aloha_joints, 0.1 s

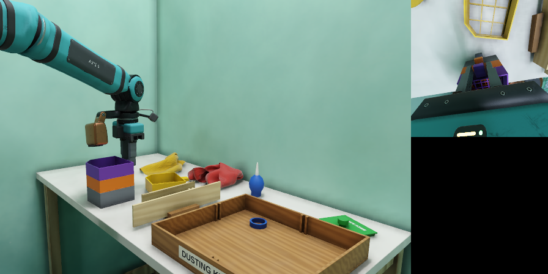R joints 2 3 106 0 71 -155, 676 -26 108, -1 -1 -100, -46 -89 1, 31. Camera -211 -584 367, 93 32 -17, 33 -94 2
[0.039, 0.059, 1.844, -0.009, 1.240, -2.697, 0.28]

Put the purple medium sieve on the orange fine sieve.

[0.038, 0.059, 1.846, -0.012, 1.234, -2.695, 0.42]
